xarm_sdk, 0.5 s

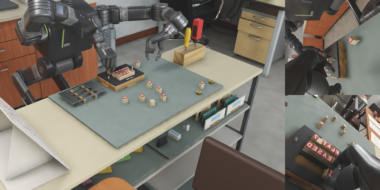R 408 8 69, 0 1 -100, 100 0 0, 6, tips 15 32 124, 16 60 125, 6 45 62, -10 43 55, -22 42 50. L 497 209 100, 32 -46 -83, 81 58 -1, 14, tips 16 -26 124, 15 -68 125, 7 -43 74, -10 -40 66, -21 -39 60. Base. Camera 1498 -897 793, -59 62 -52, 70 71 4
right.set_servo_cartesian([408.4, 7.5, 69.3, 179.9, -0.9, 89.8])
right.set_gripper_position(53)
right.move_thumb(15.3, 31.9, 123.9)
right.move_index(15.5, 60.5, 125.0)
right.move_middle(6.1, 45.2, 62.4)
right.move_ring(-10.0, 43.3, 55.5)
right.move_little(-22.0, 41.8, 50.4)
left.set_servo_cartesian([496.7, 209.3, 100.1, -179.6, 34.0, 125.7])
left.set_gripper_position(127)
left.move_thumb(15.6, -26.2, 124.0)
left.move_index(15.4, -67.8, 125.5)
left.move_middle(6.5, -43.3, 74.3)
left.move_ring(-9.8, -40.3, 66.0)
left.move_little(-21.0, -39.5, 59.6)
base.move(0.0, 0.0, 0.0)

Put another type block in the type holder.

right.set_servo_cartesian([407.2, 7.0, 68.3, 179.9, -0.9, 89.8])
right.set_gripper_position(88)
right.move_thumb(15.1, 28.6, 123.9)
right.move_index(15.5, 63.3, 125.1)
right.move_middle(6.0, 45.2, 62.4)
right.move_ring(-10.2, 43.6, 55.4)
right.move_little(-21.6, 41.8, 50.3)
left.set_gripper_position(130)
left.move_thumb(15.7, -26.0, 124.0)
left.move_index(15.4, -67.4, 125.4)
left.move_middle(6.5, -43.4, 74.5)
left.move_ring(-9.8, -40.3, 66.1)
left.move_little(-20.8, -39.5, 59.6)
